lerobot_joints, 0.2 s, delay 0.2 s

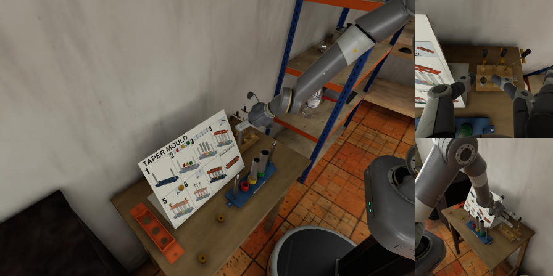R joints 53 34 38 127 53 -28 42, 619 -204 177, 59 -24 -77, -38 -92 0, 31, tips 0 -29 176, 30 125 157, 0 26 178, -30 125 157. Torso joints 818. Base. Camera 449 552 822, 30 -65 -69, -91 -41 -1
{"j1.pos": 53.2, "j2.pos": 33.8, "j3.pos": 38.5, "j4.pos": 127.2, "j5.pos": 53.3, "j6.pos": -27.7, "j7.pos": 42.1, "grip.pos": 21, "thumb_x.pos": 0.0, "thumb_y.pos": -28.6, "thumb_z.pos": 175.7, "index_x.pos": 30.3, "index_y.pos": 124.9, "index_z.pos": 156.7, "middle_x.pos": 0.0, "middle_y.pos": 26.0, "middle_z.pos": 177.9, "ring_x.pos": -30.3, "ring_y.pos": 124.9, "ring_z.pos": 156.8, "t1.pos": 817.6, "forward.pos": 0.0, "left.pos": 0.0, "turn_left.pos": 0.0}

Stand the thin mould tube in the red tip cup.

{"j1.pos": 53.7, "j2.pos": 36.8, "j3.pos": 38.8, "j4.pos": 127.2, "j5.pos": 51.1, "j6.pos": -30.5, "j7.pos": 44.3, "grip.pos": 16, "thumb_x.pos": 0.0, "thumb_y.pos": -24.6, "thumb_z.pos": 174.8, "index_x.pos": 30.3, "index_y.pos": 122.9, "index_z.pos": 158.7, "middle_x.pos": 0.0, "middle_y.pos": 21.0, "middle_z.pos": 175.9, "ring_x.pos": -30.3, "ring_y.pos": 123.9, "ring_z.pos": 157.8, "t1.pos": 817.5, "forward.pos": 0.0, "left.pos": 0.0, "turn_left.pos": 0.0}
